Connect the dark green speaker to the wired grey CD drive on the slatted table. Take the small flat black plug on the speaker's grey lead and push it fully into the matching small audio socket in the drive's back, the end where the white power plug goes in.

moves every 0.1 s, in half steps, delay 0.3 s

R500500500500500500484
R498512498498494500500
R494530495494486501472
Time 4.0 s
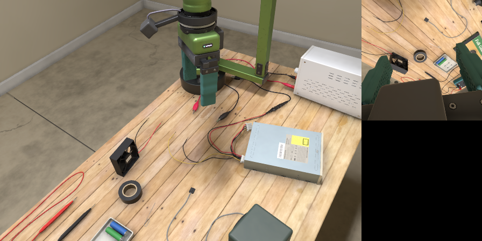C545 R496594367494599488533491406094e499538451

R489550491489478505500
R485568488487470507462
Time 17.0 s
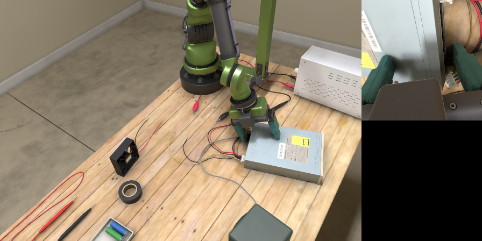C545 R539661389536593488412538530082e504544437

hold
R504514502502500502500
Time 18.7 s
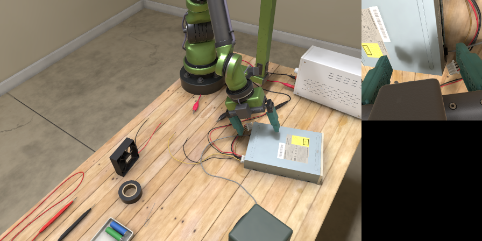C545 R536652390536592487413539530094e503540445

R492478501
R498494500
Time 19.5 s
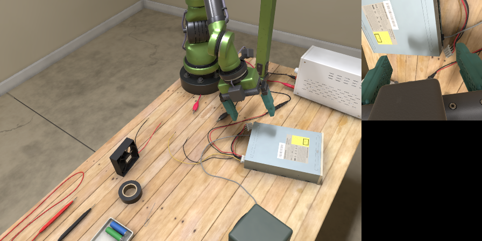C545 R532640391536592487413538531094e501537458

hold
hold
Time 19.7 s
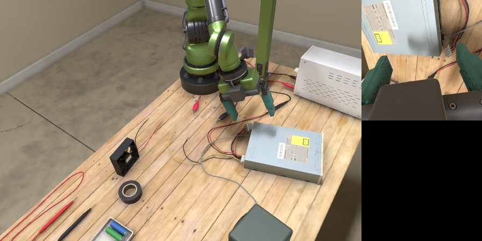C545 R532640391536592487413538531094e501537458

hold
hold
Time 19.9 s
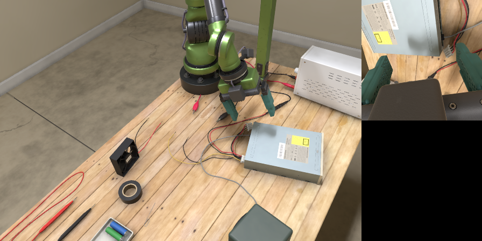C545 R532640391536592487413538530094e501537458

done
